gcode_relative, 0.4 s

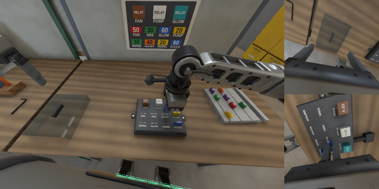R 337 -58 86, 0 0 -100, 99 11 0, 8. L 270 412 224, 0 0 -100, 26 -97 0, 110. Base. Head 9 50. Camera 116 12 418, 64 10 -76, 16 -99 0

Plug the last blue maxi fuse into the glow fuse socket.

T1 G91 G1 X-2.3 Y3.3 Z-6.9 A-0.2 B-0.2 C0.0 S0.0
